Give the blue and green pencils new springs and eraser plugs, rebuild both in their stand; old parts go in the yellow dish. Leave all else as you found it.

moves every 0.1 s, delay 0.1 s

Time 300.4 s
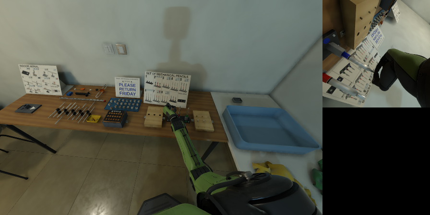C545 R519641398538505592408501538000t517537608i519552608m507545563r490543556e542632275 E483545

hold
R501509500
R501510500
R501511500
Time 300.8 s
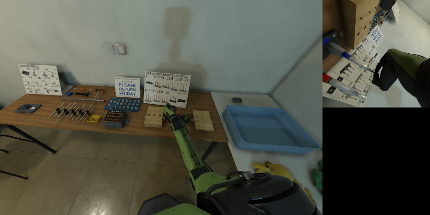C545 R519641398538505592407500538000t517537608i519552608m507545563r490543556e542632275 E483545

R501511500
R501512500
R501511500
hold
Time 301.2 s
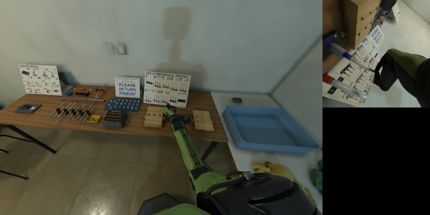C545 R519642398538505592407500538000t515539606i519552609m507545563r490543556e542632275 E483545

hold
hold
R501512500
R501513500
R501514500t506523482i505479482
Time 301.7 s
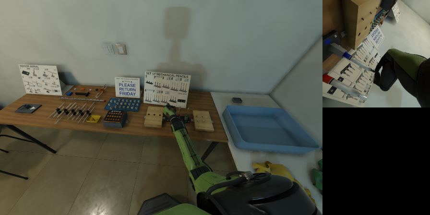C545 R519642399538504592407500538000t515539606i519552609m507545563r490543556e542632275 E483545

R501515500
Rt507522483i506478480
hold
hold
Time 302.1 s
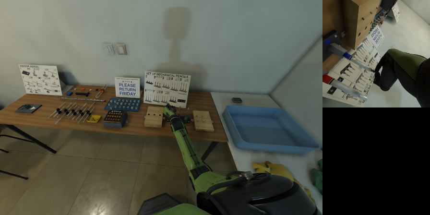C545 R519643399538504592407500538000t514539606i519552609m507545563r490543556e542632276 E483545

R501512499
R500509499
R500506500
R500503500
R500500500
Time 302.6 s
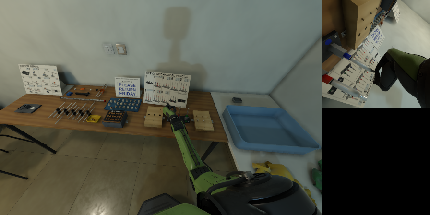C545 R519642398538505592407501538000t515539606i519552609m507545563r490543556e542632275 E483545

R500497500
R500495500
R499493500
hold
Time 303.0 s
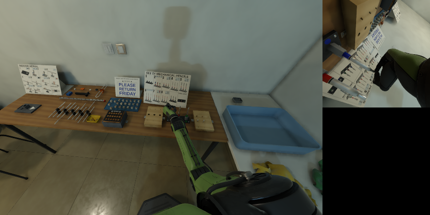C545 R519641398538506592408501538000t516538606i519552609m507545563r490543556e542632274 E483545

hold
R500500500t505523483i505479482
hold
Rt504521484i505480483m500500499
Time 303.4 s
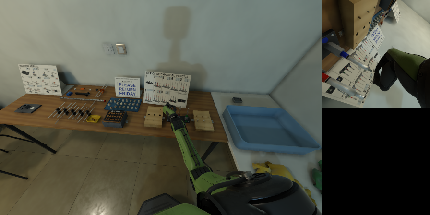C545 R518640398538506592408501538000t516538606i519552608m507545563r490543556e542632274 E483545

R500498500t504517488i504483487r500501499
R500497500t503513492i503487491
R500496500t503510494i502490493
R500497500t502509495i502492494
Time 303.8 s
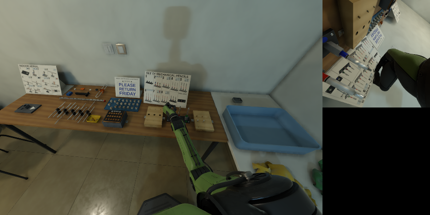C545 R518640398538506592408501538000t516538606i519552609m507545562r490544555e542632274 E483545

R500498500t502507496i502493495
Ri501494496
Rt502506497
Rt501505497i499495497
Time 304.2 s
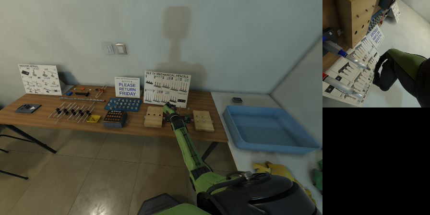C545 R519639398538506592408501538000t516538606i521552608m507545562r490544555e543632274 E483545

hold
Ri501495497
Rt501505498r500499501
Ri501496497m500500501
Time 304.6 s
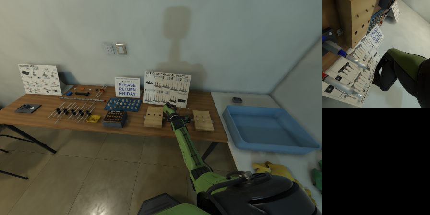C545 R519639398538506592408501538000t516537606i519552609m507545562r490544555e543632274 E483545

Rt501507497i501494496m500499502r500499502
R500501501496501500500t502514492i503487491m500499503r500499502
R500502501493501500500t504521485i505480484
R500503501495501500500t504523483i505478482m499500500r499500500
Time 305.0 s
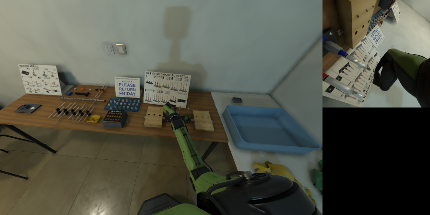C545 R519639398539508592408502538000t516538606i519553608m507545564r490543557e542632275 E483545

R500504501t505523483r500501499
Rm500501498
Rr500501499
R500500500
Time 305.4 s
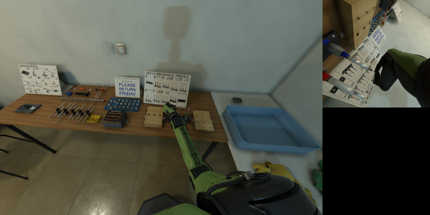C545 R519640398539512591408504539000t515539606i519552609m506545564r490543557e542631275 E483545

hold
hold
hold
hold
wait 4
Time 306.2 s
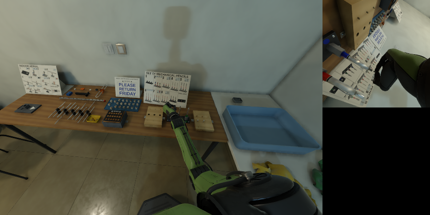C545 R519640398539512591408504539000t515539606i519552609m507545563r490544556e542631275 E483545

hold
hold
hold
hold
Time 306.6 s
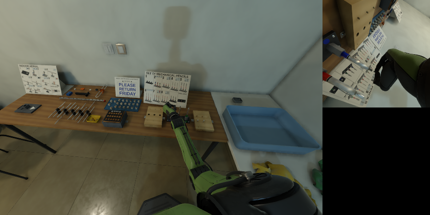C545 R519640398539512591408504539000t515539606i519552609m507545563r490544556e542631275 E483545

hold
hold
R500500500504499497500
R500501500508498495500
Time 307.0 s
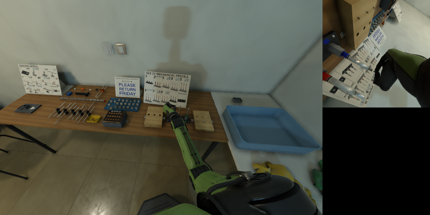C545 R519640398539511591408504539000t515539606i519552609m507545563r490544556e542631275 E483545

hold
R500501500502500499500
hold
R500502500
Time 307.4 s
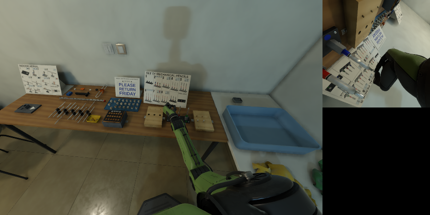C545 R519640398538503592408505538000t515539606i519552609m507545563r490544556e542632275 E483545

hold
R500502500500500500500
R500502500
R499502500
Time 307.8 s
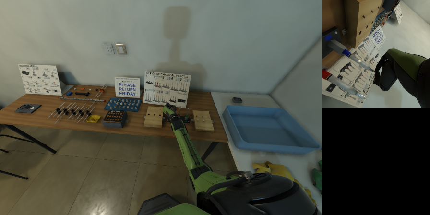C545 R519641399538503592408505538000t515539606i519552609m507545563r490544556e542632275 E483545

hold
hold
hold
hold
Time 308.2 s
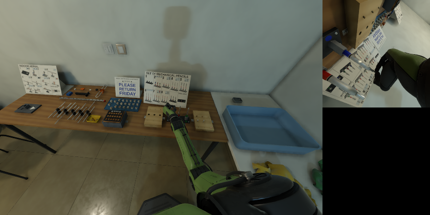C545 R519641399538503592408505538000t514539606i519552609m507545563r490544556e542632275 E483545

hold
hold
hold
hold
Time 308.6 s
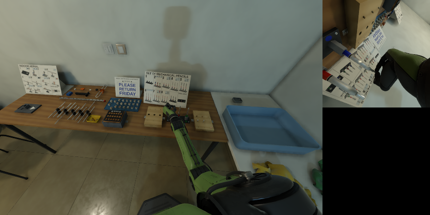C545 R519641399538503592408505538000t514539606i519552609m507545563r490544556e542632275 E483545

hold
hold
hold
hold
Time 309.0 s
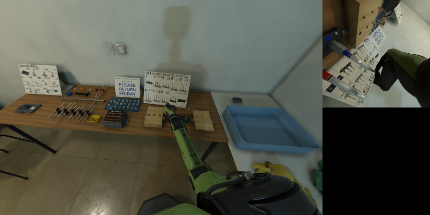C545 R519641399538503592408505538000t514539606i519552609m507545563r490544556e542632275 E483545

hold
hold
hold
hold
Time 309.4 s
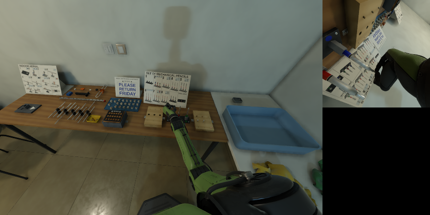C545 R519641399538503592408505538000t514539606i519552609m507545563r490544556e542632275 E483545

hold
hold
hold
hold
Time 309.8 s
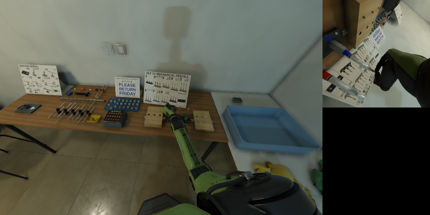C545 R519641399538503592408505538000t514539606i519552609m507545563r490544556e542632275 E483545

hold
hold
hold
hold
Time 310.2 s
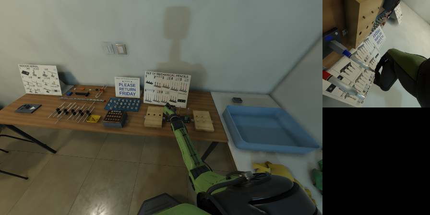C545 R519641399538503592408505538000t514539606i519552609m507545563r490544556e542632275 E483545

hold
hold
hold
hold
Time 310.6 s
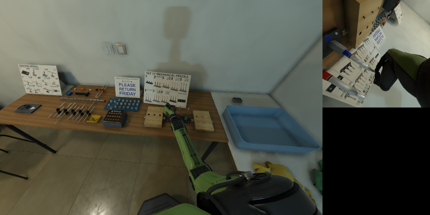C545 R519641399538503592408505538000t514539606i519552609m507545563r490544556e542632275 E483545

hold
hold
hold
hold
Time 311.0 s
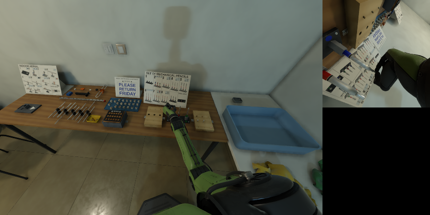C545 R519641399538503592408505538000t514539606i519552609m507545563r490544556e542632275 E483545

hold
R501501501499500503500
R501502501498501505500
R501503501498501504500
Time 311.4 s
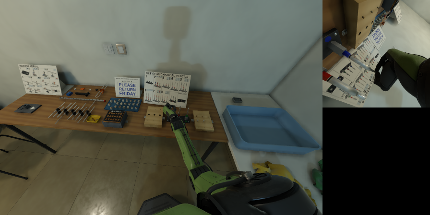C545 R519641399538505592408503538000t514539606i519552609m507545563r490544556e542632275 E483545

R500504500
R500504500
R501505500t508523482i505480483
R501506500
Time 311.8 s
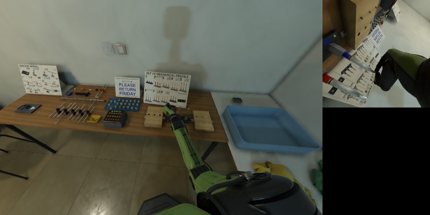C545 R519642399538507592408501538000t513539606i519551608m507545563r490544556e542632276 E483545

R501506500
R501506500499500500500
hold
hold
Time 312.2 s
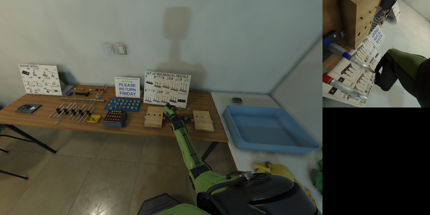C545 R519642399538507592408501538000t512539606i519551608m507545563r490544556e542632276 E483545

R501505500t509522483i504482487
R501503500t509519486i503485490
R501501499t510516488i503487492m500499501r500499501
R501499499t509513490i502490494m500499502
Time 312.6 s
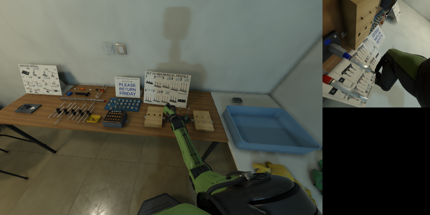C545 R519642399538508592408501539000t511540606i520551607m507545563r490543556e542631276 E483545

R501499500t508511492i501493496m500499503r500499502
R501498500t508508494i501496498m500500503r500499502
R500498499t507505497i500498500m500500503r500499503
Rt506504497i499498499m500500503r500499503
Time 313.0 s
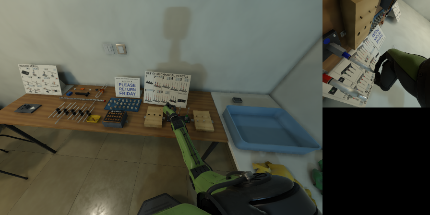C545 R519642399539508592408501539000t514539606i521551608m507544566r490542558e542631275 E483545

Rt505505497m500499503r500499503
R500500500i500495497
Rt502507496
Ri501493497
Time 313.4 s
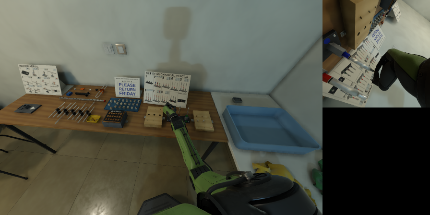C545 R519642399539508592408501539000t518538606i519553609m507543569r490541562e542632275 E483545

Rt501508495
hold
Rt501510494i501492495m500501499r500500499
Ri501491495
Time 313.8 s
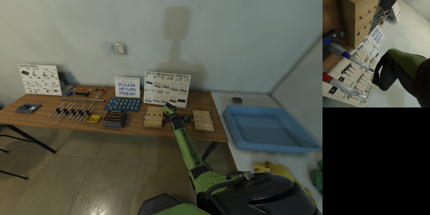C545 R519641399539508592408501539000t518538606i519553609m507543569r490541562e542632275 E483545

Rt501511493i502490494m500500498r500501498
Rt501511494i502491495m500500497r500501497
Rt501509495i501492496
Rt501508496i501494497m500500497r500501497
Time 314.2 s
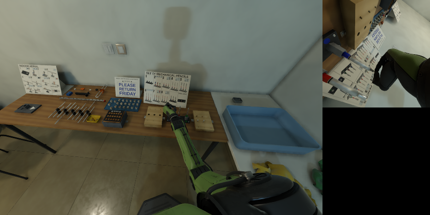C545 R519642399539508592408501539000t517538606i519552609m507544567r490542559e542632275 E483545

R500499500t501507496m500500497
Rt501506496i501495497m500501498r500501498
R500499500m500501498
R500499500i500496498m500501500
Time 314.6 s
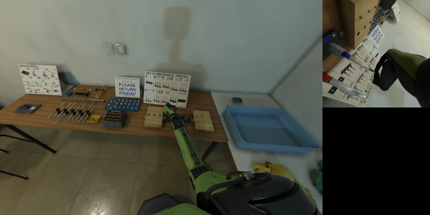C545 R519641399539508592408501539000t516538606i519552609m507544564r490543556e542632275 E483545

R500498500t501505497
R500497500m500500501r500500501
hold
R500498500t501504498i501497498m500499502r500499502
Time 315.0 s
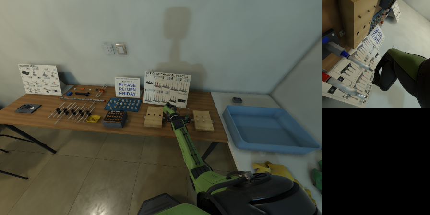C545 R519640399539508592408501539000t516538606i519552609m507545564r490543557e543632275 E483545

R500498500m500499503r500499502
Rr500499502
Rm500500502r500499502
hold
hold
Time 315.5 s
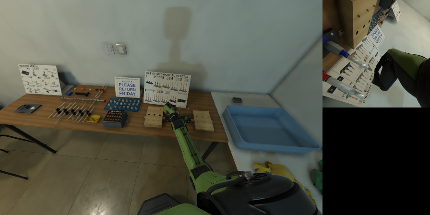C545 R519640399539508592408501539000t516538606i519553609m507544567r490541559e543632275 E483545

hold
R499498500
R499495500
R500493500
R502492499
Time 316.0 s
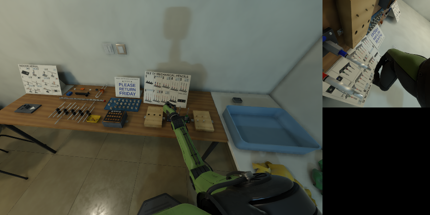C545 R519639399539508592408501539000t516538606i519553609m507544567r490541560e543632275 E483545

R510494495
R521498490499501500500
R535500484496502502500
R544499481492504505500
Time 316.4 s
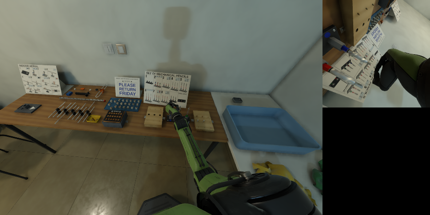C545 R525637396540509591408501540000t516538606i519553609m507544567r490541560e547632273 E483545

R546498482484508510500
R542498484479514514500
R535500487478518517500
R529504490479521518500
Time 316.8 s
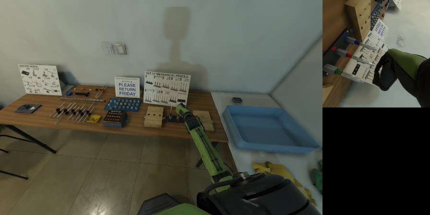C545 R543638387548537579415498553000t516538606i519553609m507544567r490541560e564629270 E483545

R525507493481523519500
R522510494483524519500t500503499
R520512494486525519500m500500501
R518513494488526520500
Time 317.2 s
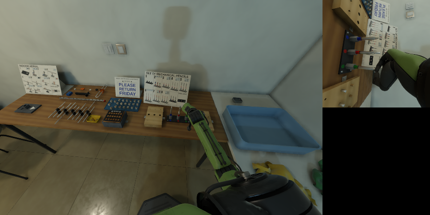C545 R554643383555569548438495578000t516538606i519553609m507544567r490541560e568626275 E483545

R517514494491527520500
R516514495493527520500
R516514495495528519500
R516513494498528519500
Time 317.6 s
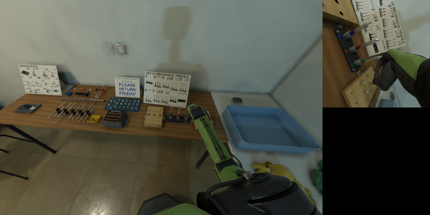C545 R560650379544588518475493597000t516537607i519553609m507544568r490541560e569624280 E483545

R516513493500529518500
R517515492502529518500
R518516492504530518500
R521519491505529517500
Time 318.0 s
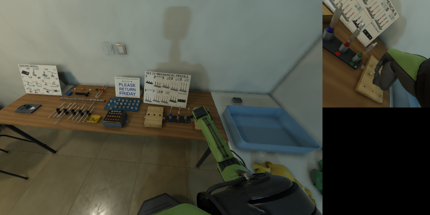C545 R566656376523597504519492598000t516537607i519553609m507544568r490541560e572622280 E483545

R524523489506527514500
R527527487506523512500
R523527489504513507500
R517525492
